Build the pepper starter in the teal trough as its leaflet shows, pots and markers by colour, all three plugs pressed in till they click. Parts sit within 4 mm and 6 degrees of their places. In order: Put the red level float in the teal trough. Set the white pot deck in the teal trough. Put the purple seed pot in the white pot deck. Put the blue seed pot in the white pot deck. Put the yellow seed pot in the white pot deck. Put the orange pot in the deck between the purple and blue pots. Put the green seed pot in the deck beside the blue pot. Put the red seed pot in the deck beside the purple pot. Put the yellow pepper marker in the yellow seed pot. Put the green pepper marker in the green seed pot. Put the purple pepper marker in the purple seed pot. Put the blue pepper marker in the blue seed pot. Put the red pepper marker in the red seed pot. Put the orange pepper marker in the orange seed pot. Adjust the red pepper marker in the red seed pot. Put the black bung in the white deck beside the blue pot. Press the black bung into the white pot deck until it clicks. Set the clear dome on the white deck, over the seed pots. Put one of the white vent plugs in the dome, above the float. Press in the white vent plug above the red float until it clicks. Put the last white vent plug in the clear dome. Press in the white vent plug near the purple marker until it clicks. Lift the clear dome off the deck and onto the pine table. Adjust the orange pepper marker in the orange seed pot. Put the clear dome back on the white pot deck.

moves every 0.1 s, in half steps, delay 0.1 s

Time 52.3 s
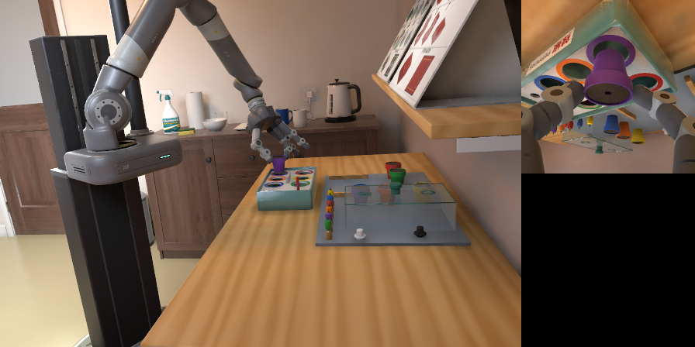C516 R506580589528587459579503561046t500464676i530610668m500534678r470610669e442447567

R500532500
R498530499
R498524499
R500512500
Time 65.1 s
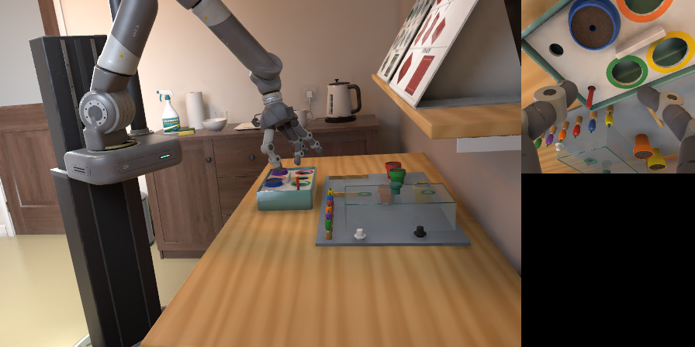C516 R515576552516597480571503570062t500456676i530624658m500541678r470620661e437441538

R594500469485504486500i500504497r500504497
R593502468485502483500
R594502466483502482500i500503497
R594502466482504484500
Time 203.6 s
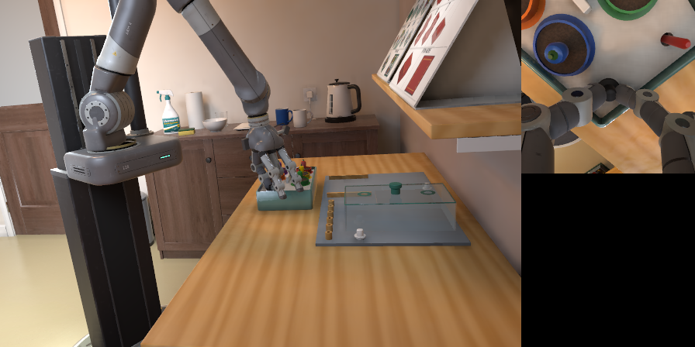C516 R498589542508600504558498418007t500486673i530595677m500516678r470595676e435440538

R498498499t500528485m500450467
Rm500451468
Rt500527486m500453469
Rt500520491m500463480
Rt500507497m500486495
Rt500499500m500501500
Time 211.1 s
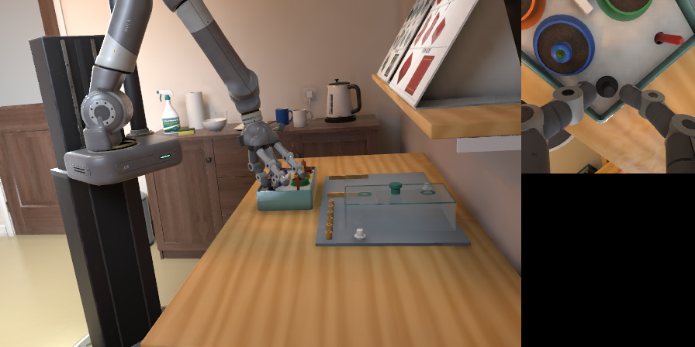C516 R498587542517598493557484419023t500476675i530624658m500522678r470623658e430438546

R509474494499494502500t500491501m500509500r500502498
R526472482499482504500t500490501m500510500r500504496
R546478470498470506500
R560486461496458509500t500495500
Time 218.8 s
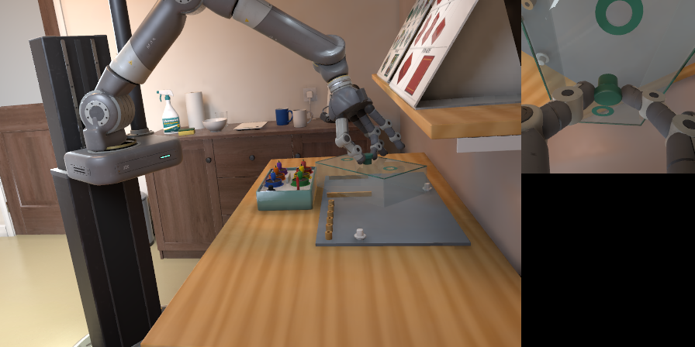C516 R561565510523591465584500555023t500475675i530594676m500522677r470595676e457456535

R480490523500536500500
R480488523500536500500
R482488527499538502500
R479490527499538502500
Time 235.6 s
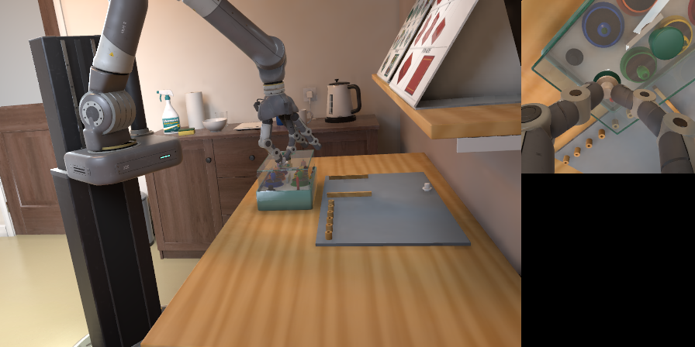C516 R509569546505600503583495555007t500483675i530607671m500513678r470607671e430438533

R504502501496500509500
R504506501497500508500t500517493m500473487
R500510500
R498512499m500474487
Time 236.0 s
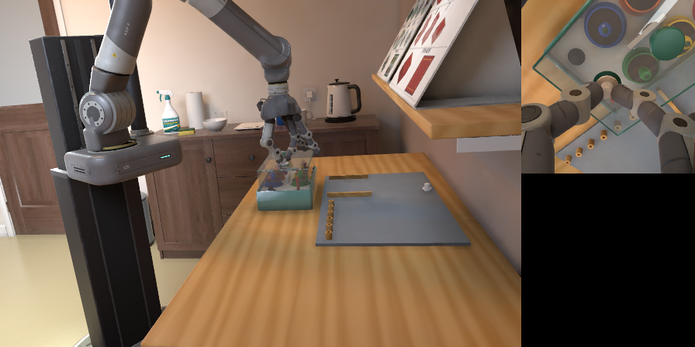C516 R510569546500600501583500555007t500483675i530603673m500513678r470602674e433439533

R498518499i500505497
R498524499
R500528500
R500530500
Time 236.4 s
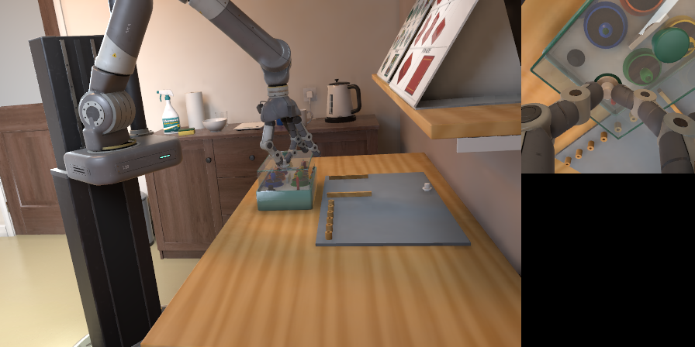C516 R510571546500600500583500555007t500483675i530607671m500513677r470602674e434440533

R497534500t500519492m500470485
R497536500t500522490m500466482
R497536500t500527487m500461478
R496536499t500532483m500456472
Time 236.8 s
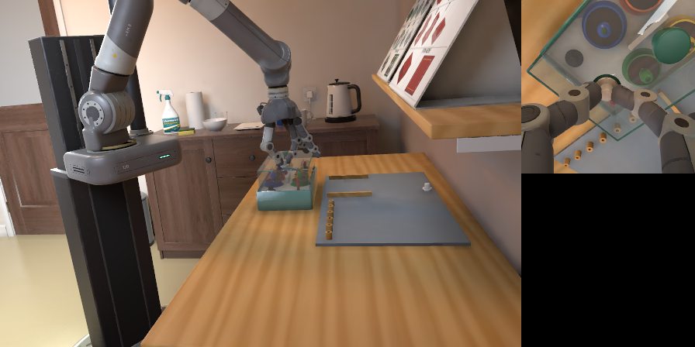C516 R510572546501600500583499555007t500482675i530608670m500512675r470602674e435440533

Rt500533482m500453470
R496526499t500535481m500452468
R496514499m500451468
R497504500t500535480m500451467
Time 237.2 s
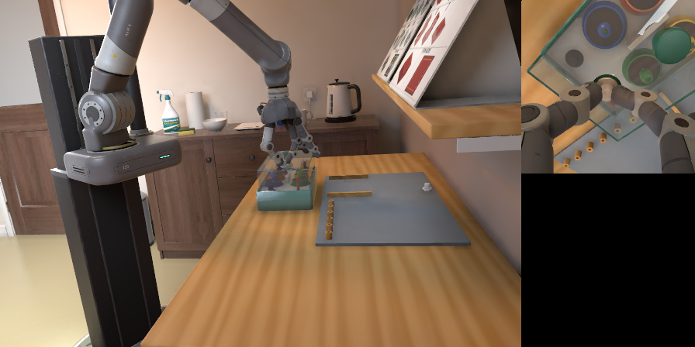C516 R510572546501600500583499555006t500483675i530608670m500512675r470602674e435440533

R497496500
R497494500
hold
Rt500534481m500451467
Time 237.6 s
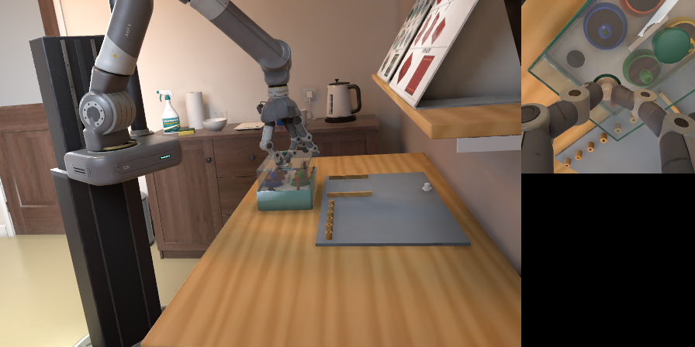C516 R510571546500600501583500555007t500483675i530608670m500512676r470602674e434440533

hold
Rt500526487m500462478r500505497
Rt500509496m500486494r500502499
Rt500499500m500501500r500501500
Rt500498500m500502500
Rt500498500m500503500
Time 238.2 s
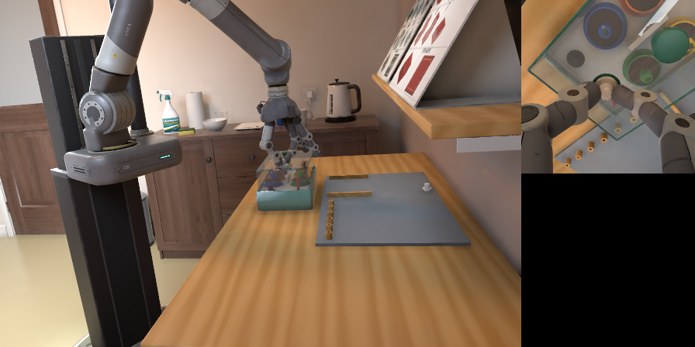C516 R510571546500600501583500555011t500480675i530608670m500514676r470602674e434440533

Rt500498500m500502500r500499501
Rt500497500i500503498m500504500r500503498
Rm500503500r500504498
Ri500508494m500504501r500512492
Ri500511492m500503501r500511493
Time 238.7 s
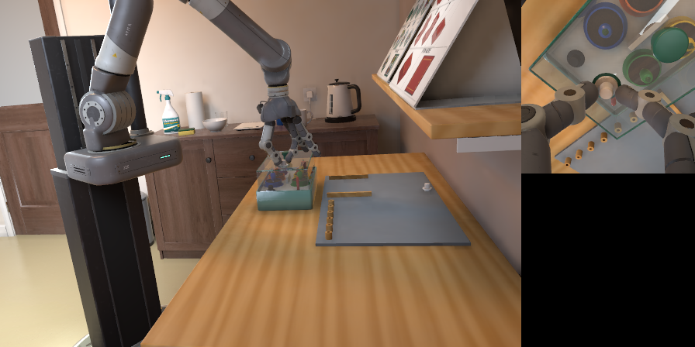C516 R510571546500600501583500555018t500477675i530610669m500518677r470602674e434440533

Rt500499500m500503501r500514490
R498494499i500509493r500507494
R498490499i500506494m500502501r500507494
R500492500i500504496r500508493
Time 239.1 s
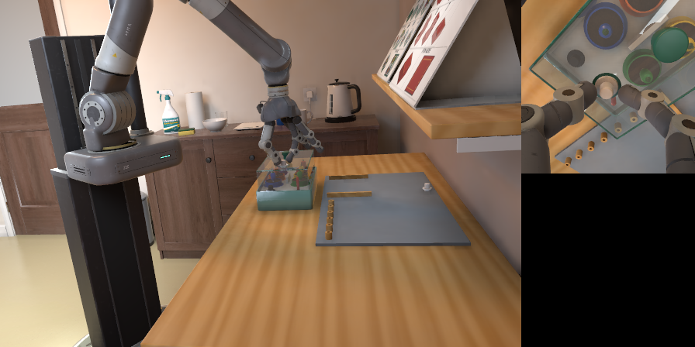C516 R510571546500600501583500555022t500476675i530620661m500521677r470617664e433440533

Ri500504497
hold
hold
R498488499i500502498
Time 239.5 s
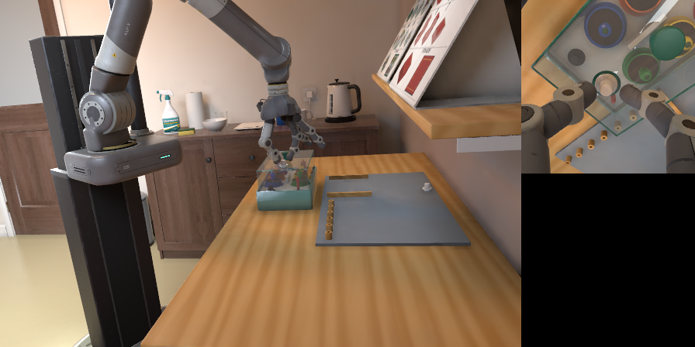C516 R510570546500600501583500555023t500476675i530623659m500522678r470624658e433439533

R503476500t500498501m500501500
R516470499497498498500
R534474498495498496500
R561490499492496494500t500499500
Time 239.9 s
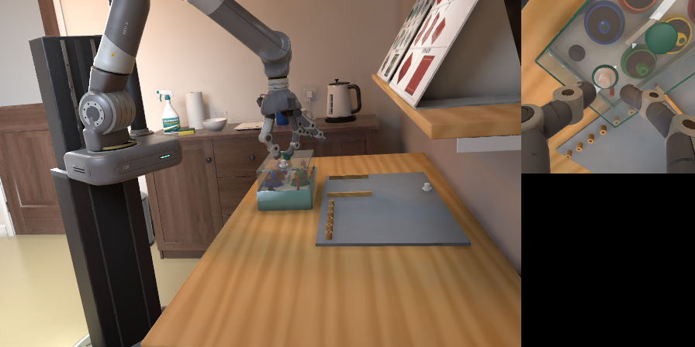C516 R511565546501600500583500556025t500475676i530625657m500523678r470624657e431439534

R584510499487494490500
R596522500485492486500
R597526501482490484500
R598528500480490480500
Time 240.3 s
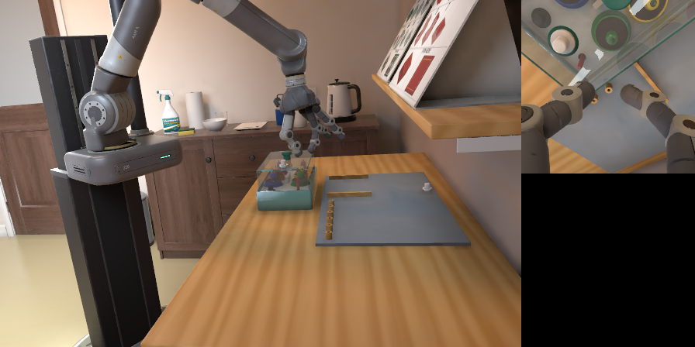C516 R528566546507599492581499559026t500474676i530625657m500523678r470624657e441444535

R599528503481488478500
R597528501480488477500
R598528500479488474500
R598530500479486474500
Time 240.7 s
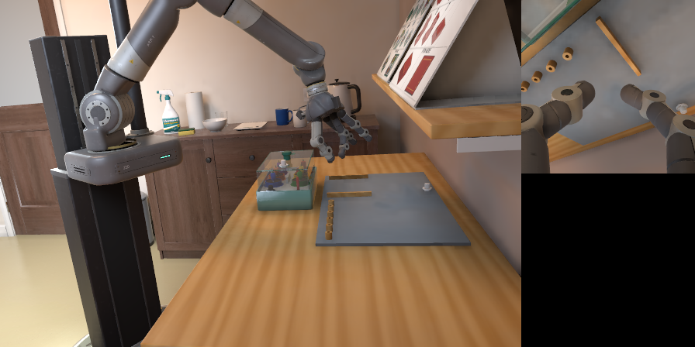C516 R553573545524594477575497566026t500474676i530625657m500523678r470624657e456455544

R598530500481486475500
R598528500482486474500
R598528500483486472500
R598530500485486473500
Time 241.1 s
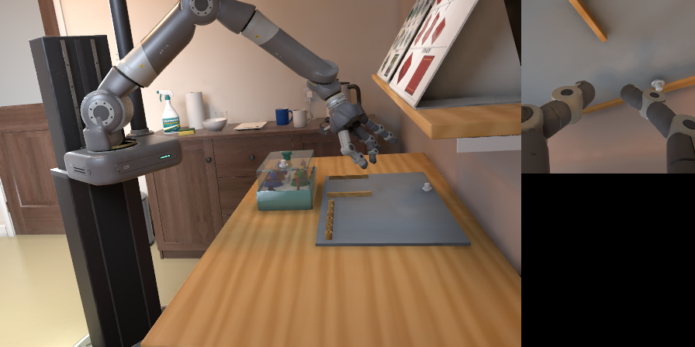C516 R572578545540586469568495573026t500474676i530625657m500523678r470624657e464464550

R598530500485486473500
R598530500487486475500
R596530500489488479500
R585530497492490481500
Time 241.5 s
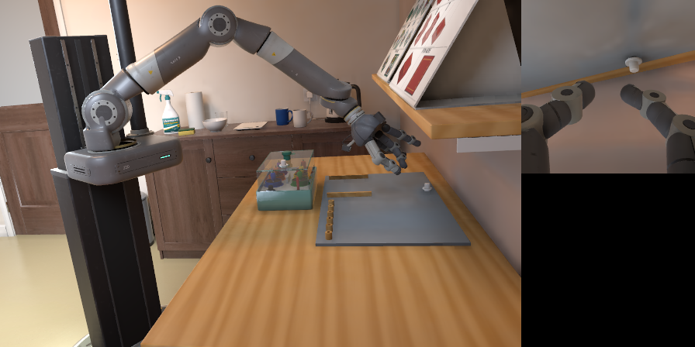C516 R597586544559572465559491581026t500474676i530625657m500523678r470624657e475484559

R570532498492492484500
R546528500494494488500
R524524501498496493500
R511512499
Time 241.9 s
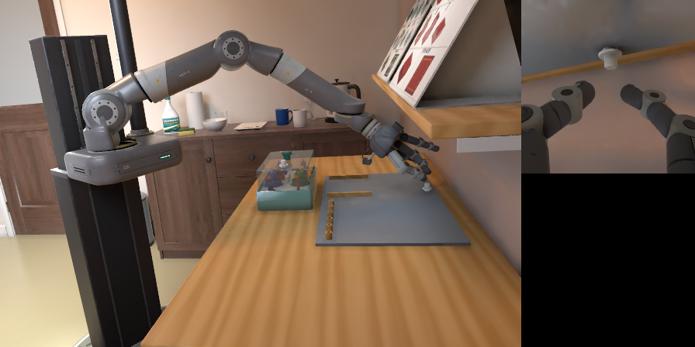C516 R610592544567565464554490583026t500474676i530625657m500523678r470624657e480495561

hold
R500500500
hold
R500502500
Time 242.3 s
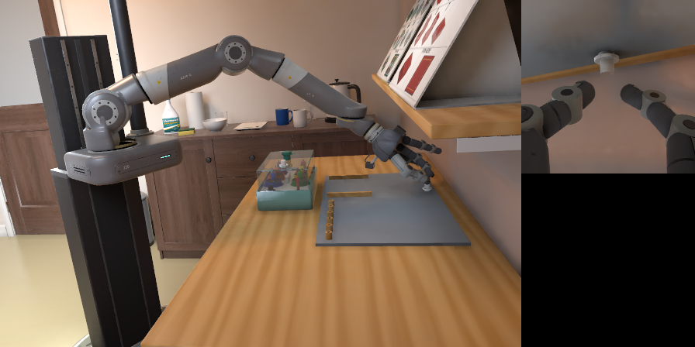C516 R611593544568564464554490584026t500474676i530625657m500523678r470624657e480497562

R498512499
R497522500t500501500m500498500
R499528502t500502499i500497503m500496499r500497502
R500526500t500501500i500500501m500499500r500501500
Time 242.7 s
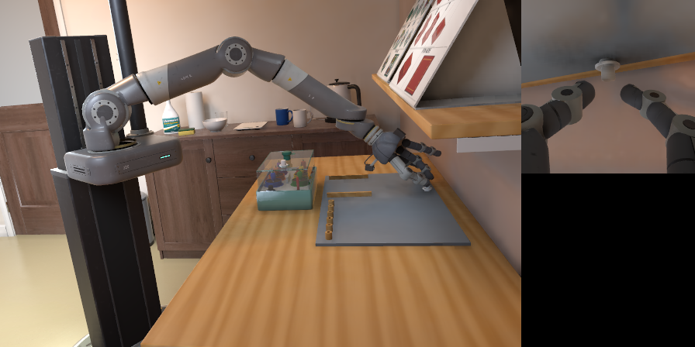C516 R611596544568564465554490584026t500474676i530625657m500523678r470624657e481499562

R500514500t500502500
hold
hold
Rt500504500m500496500
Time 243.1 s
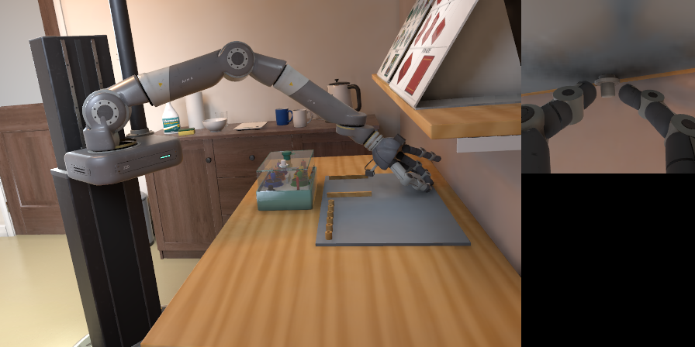C516 R611599544568564464553490584022t500476676i530624658m500522678r470624657e481501563

Rt500505500m500495500
Rt500505500m500495500
Rt500505500m500495500
Rt500502500m500499500
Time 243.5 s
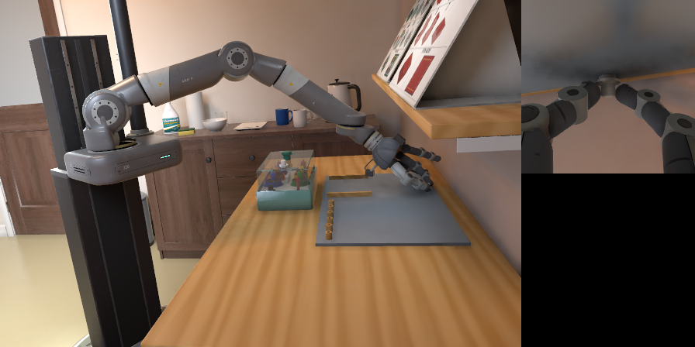C516 R611599544568564465553490584014t500480676i530623658m500517678r470624657e481501563

Rt500501499i500499500m500497498r500498502
Ri500498501m500497498r500495504
Rt500503499i500498502m500495499r500494505
Rm500497500r500494505
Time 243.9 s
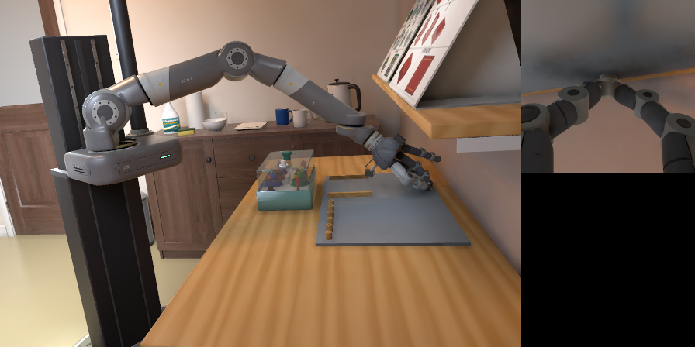C516 R611599544568564464553490584012t500481676i530618663m500516677r470621659e481501563

Ri500502498
Rr500497503
R500498500m500496499
R498486499
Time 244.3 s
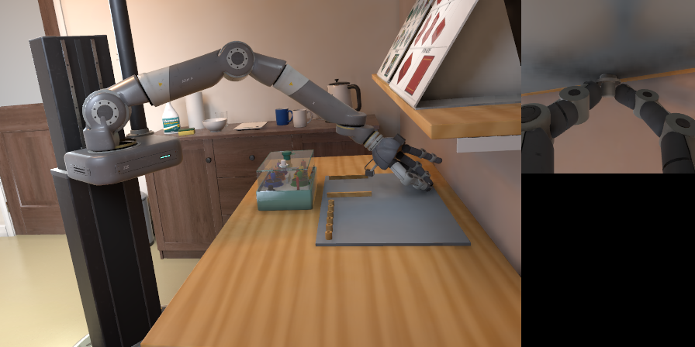C516 R611599544568564464553490584011t500482676i530616664m500516678r470617663e481501563

R497470500r500500499
R486450505
R471434511
R449430521r500500501
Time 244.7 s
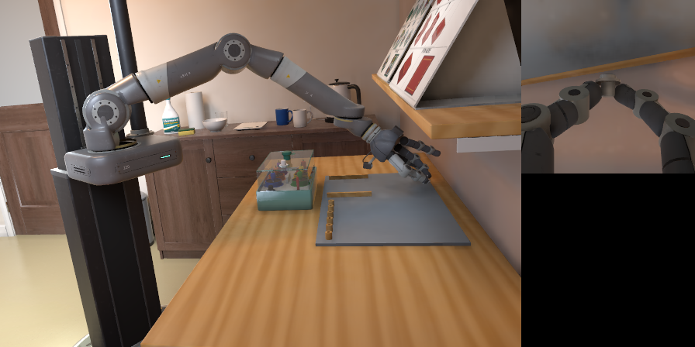C516 R609591545568564465553490584011t500481676i530615665m500516678r470616664e479496563

R430436529500500500500
R416448534
R409458536r500502498
R405466538
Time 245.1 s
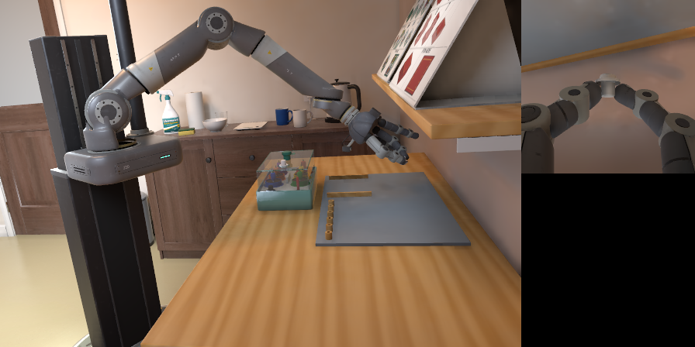C516 R593578551569564465553489584011t500481676i530615665m500516678r470616665e468477571

R402474539
R401480540
R401484540e436450524
R401486540
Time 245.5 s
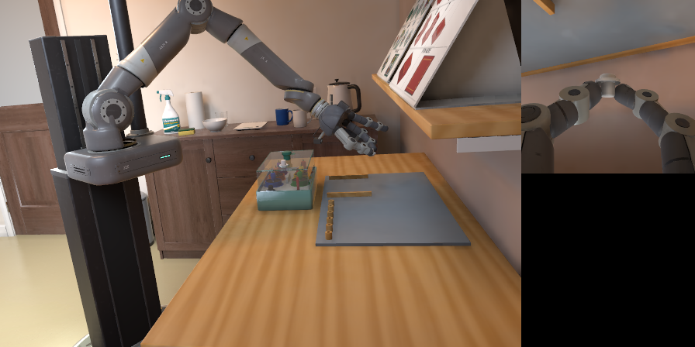C516 R572572560569564466553489584011t500481676i530615665m500516678r470615665e453463581

R402486539
R401488540
R401488540
R401488540
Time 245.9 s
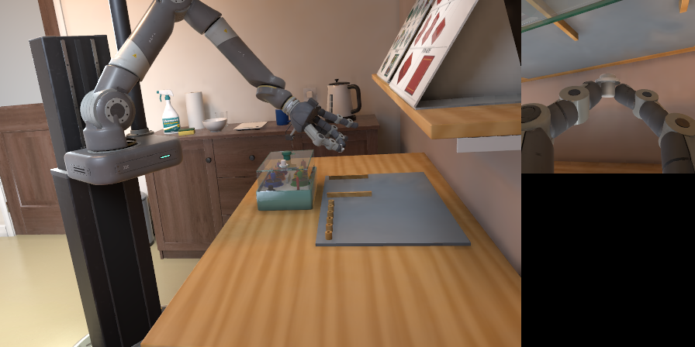C516 R550569569569564465553489584011t500481676i530615665m500516678r470615665e439453584

R401488540
R400488542
R402490539e453470482
R413496534e469476478
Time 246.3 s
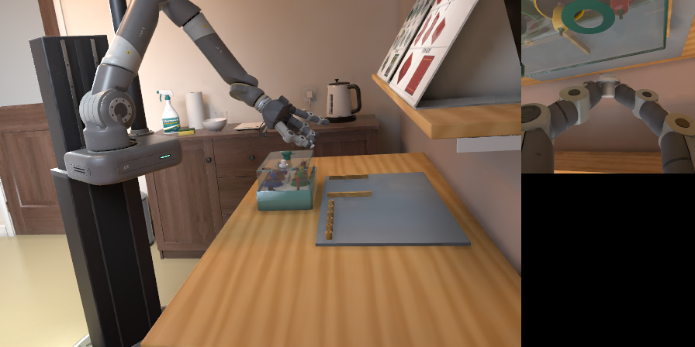C516 R528566578569564465553489584011t500481676i530615665m500516678r470615665e425445582

R428504528e483486482
R454516520e498498499
R480524510e509508512
R495518504
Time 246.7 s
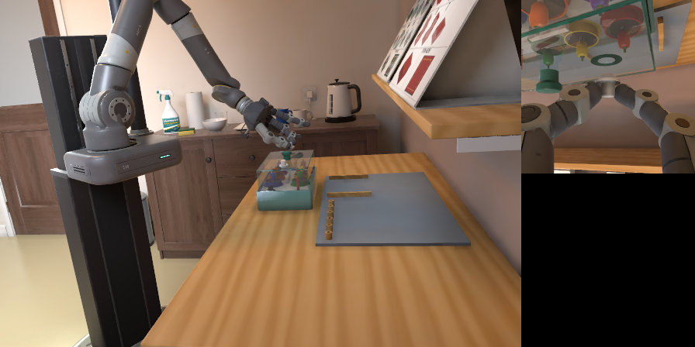C516 R515568583569564465553489584011t500481676i530615665m500516678r470615665e420441579

hold
hold
R500500500500500503500
R500502500501500506500
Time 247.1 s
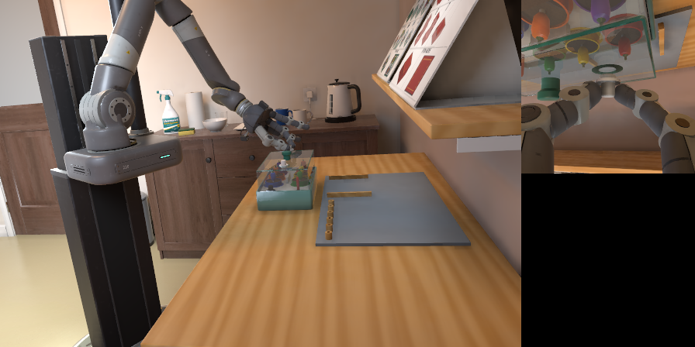C516 R514570584568564465553490584011t500481676i530615665m500516678r470615665e421442580

R500502500502498507500
R500502500504498505500
R500504500502500504500
R500506500500500503500
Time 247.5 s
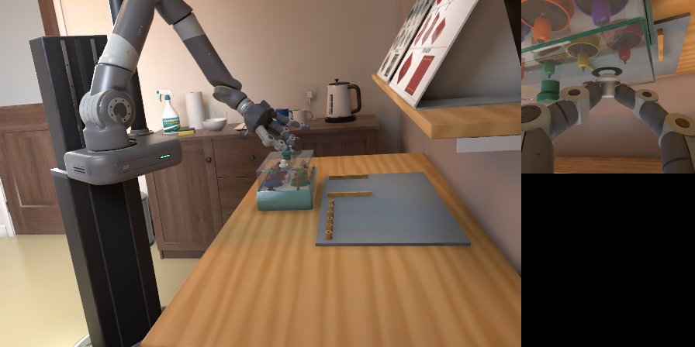C516 R514571584565568466553491584011t500481676i530615665m500516678r470615665e422442579

R500506500500500503500
R498504499
hold
Rt500502500i500503497m500497499r500503497
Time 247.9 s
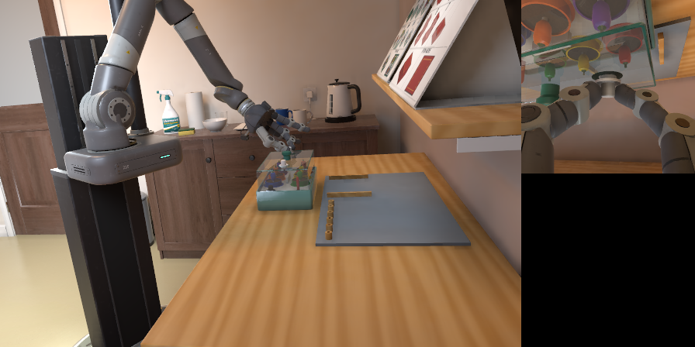C516 R514571584565568466553491584011t500482676i530615665m500516678r470615665e422442579

Rt500501500i500501499m500499500r500501499
Rt500499500i500501500m500501500r500501500
Rt500498500m500502500
Rt500496500m500503500
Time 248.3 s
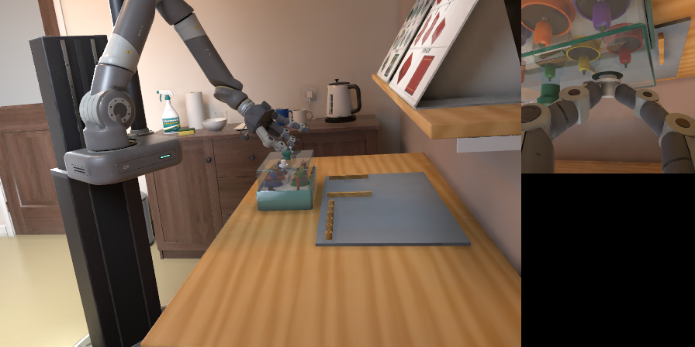C516 R514571584565569466553491584013t500481676i530614666m500517679r470614666e422442579

Rt500495500i500501500m500504500r500501500
Rt500497500i500501500m500504500r500501500
Rt500498500i500503498r500503498
Ri500505496r500505496
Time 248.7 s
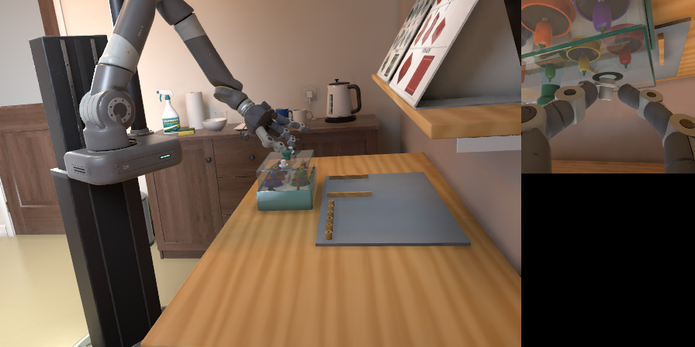C516 R514572584565569466553491584021t500477676i530615665m500521679r470615665e422442579

Ri500507494r500507494
Ri500506495r500506495
R501498498502500504500i500504496r500504496
R501498498506500512500i500504496r500504496
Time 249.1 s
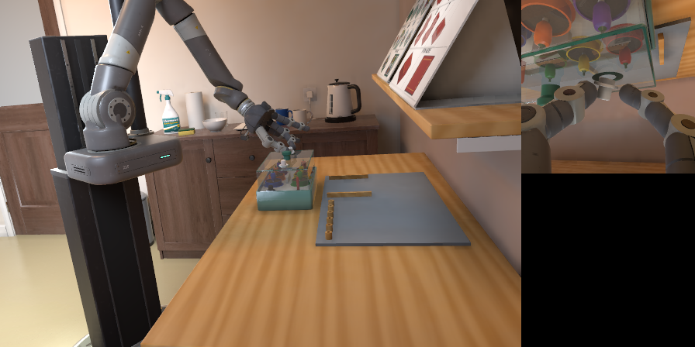C516 R514571584564569467553492584022t500476676i530621660m500522679r470622660e422442578

R502496497509500517500
R502496497513498520500r500505496
R504496498515498524500i500503497
R504496498517498528500
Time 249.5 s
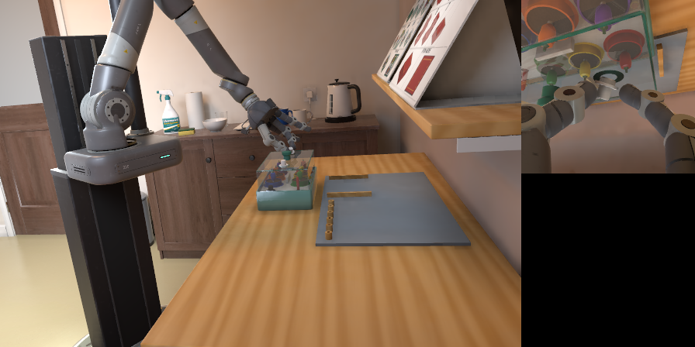C516 R514571583555579472554492584022t500476676i530620661m500522679r470623659e423440573

R505494496518498529500r500501499
R505494496517498531500i500503497
R505494496517498531500i500503497
R505496496518498529500i500503497
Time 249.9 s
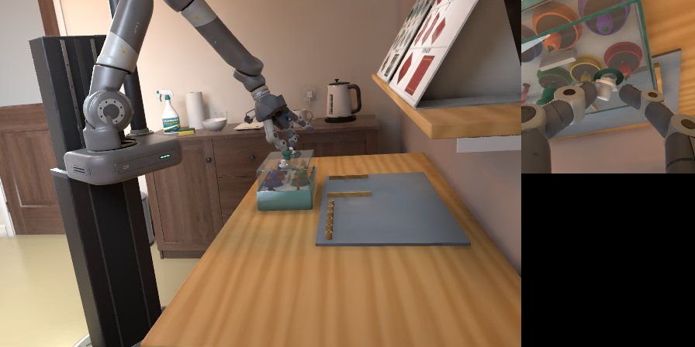C516 R515570583536592483554494584022t500476676i530618663m500522679r470625657e426438562

R505496496520498530500i500503497
R504496498520498530500
R504498498518498526500i500505496
R504498498513498523500
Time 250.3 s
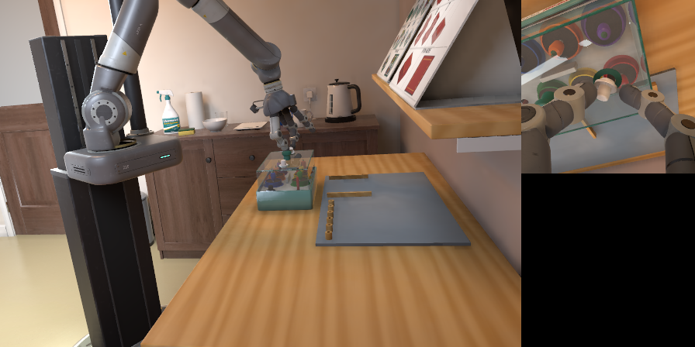C516 R516569583514599498554494584022t500476676i530616664m500522679r470625657e435440552

R501500498511498519500i500505496
R501500498509498514500i500505496
Ri500504496
hold
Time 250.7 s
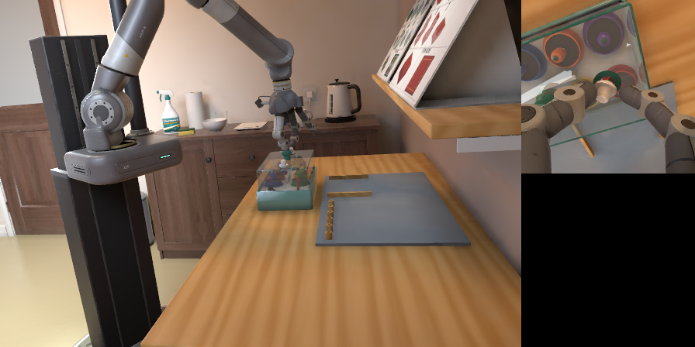C516 R516569583503600504553494585022t500476676i530621660m500522679r470625657e439443548

Ri500504496
hold
R501498498
R500486500
R498476499500502500500t500498500m500502500
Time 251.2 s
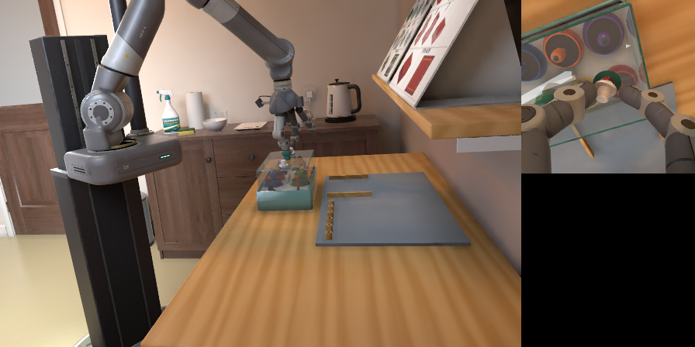C516 R516569583503600504553494585022t500476676i530621660m500522679r470625657e440443548

R498474499502504501500
R501476498502508504500
R502484497503514510500m500500499
R502490497505522514500
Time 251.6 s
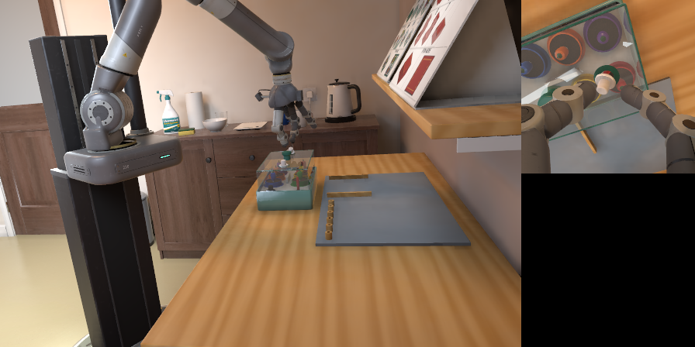C516 R516564583502600505556494583025t500475676i530621660m500524679r470625657e437441548

R502496497508528516500
R504496495511530516500
R505496494511530516500
R503498492511530516500
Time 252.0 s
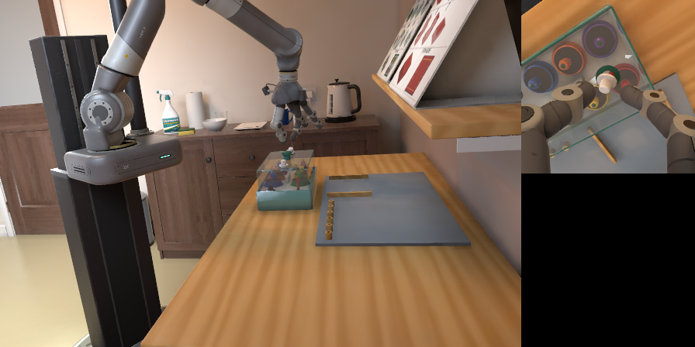C516 R516562582493599511572497570025t500475676i530621660m500523678r470625657e441443546

R502498494511530516500
R502500494513530515500
R503502492515532514500
R503504492516532512500
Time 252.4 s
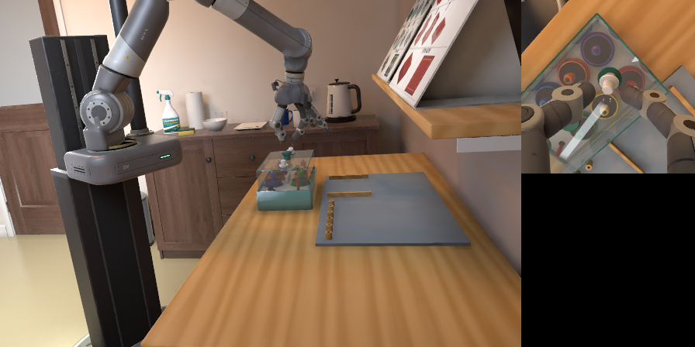C516 R517562581485596522586502551025t500475676i530621660m500523678r470625657e445446543

R500506493516530512500
R499506494514528511500i500505496
R501506496514526508500
R500506497512522507500i500503497
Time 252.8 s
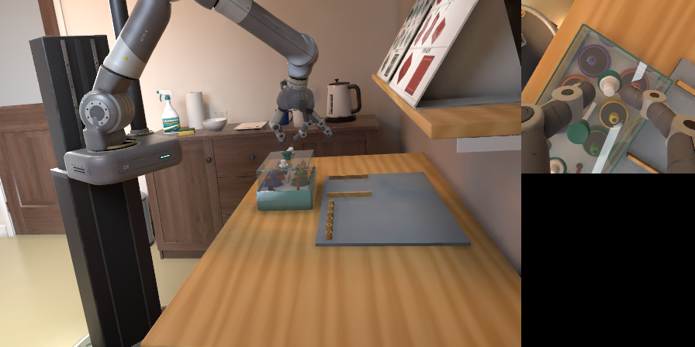C516 R517563580483592537595505530025t500475676i530622659m500523678r470625657e446447539

R500510497509516504500e504502495
R500512497506508502500
hold
hold
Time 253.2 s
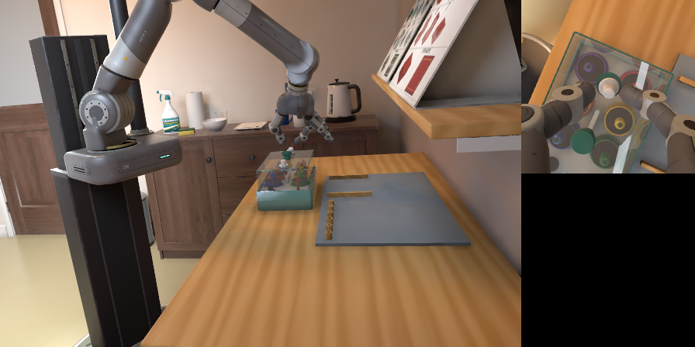C516 R517565580485588545598507518025t500475676i530625657m500523678r470625657e447448537

R500500500500502500500
hold
hold
R500510500
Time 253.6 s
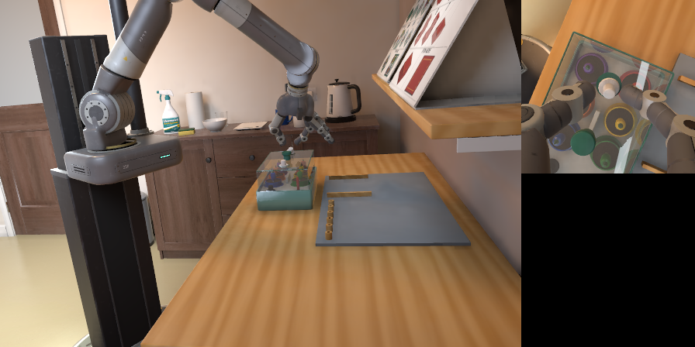C516 R517565579485588545598507517025t500475676i530625657m500523678r470625657e447448537

R500522500503498500500t500501499
R500528500t500503499i500497503m500498499r500497502
R500526500500500500500t500502500i500500501m500499501r500499500
R499514502t500502500i500498502m500498500r500498501
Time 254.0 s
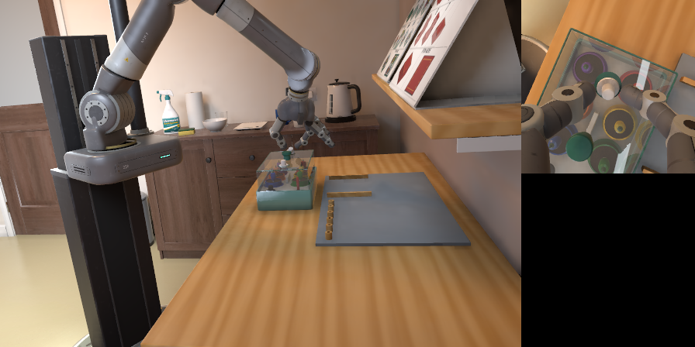C516 R517569579485587546598507518024t500475676i530625657m500523678r470624658e450450536

Ri500498502r500497503
R498500499t500499500i500501499m500499500r500502499
Rt500504500m500496500
Rt500505500m500496500
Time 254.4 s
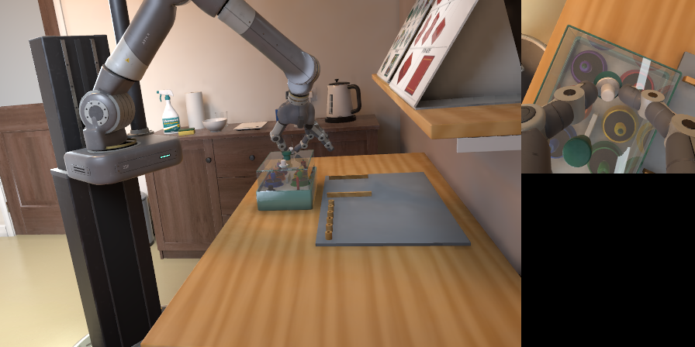C516 R517571580485587546598507518021t500477676i530622659m500521678r470622659e450450536

Rm500495500
Rt500505500m500495500
Rt500504500m500495500
Rt500501499i500500499m500498499r500498501
